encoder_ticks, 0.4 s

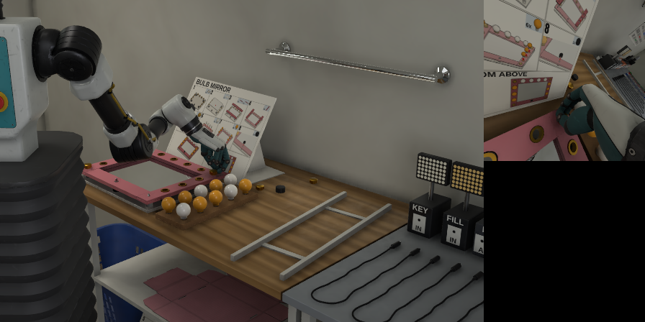R joints 30 13 62 -26 -90 89, 502 -450 60, 1 -1 -100, -9 -100 1, 0, tips 25 47 119, 22 56 123, 6 63 125, -10 43 56, -22 42 51. Torso joints 399. Base. Camera -1443 -608 779, 94 3 -34, 3 -100 -1
2384,2192,2753,1747,1023,3060,0,25,47,119,22,56,123,6,63,125,-10,43,56,-22,42,51,399,0,0,2048

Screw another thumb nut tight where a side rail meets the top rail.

2381,2189,2756,1746,1018,3059,0,19,59,113,21,48,120,6,49,119,-11,43,55,-22,42,51,399,0,0,2048
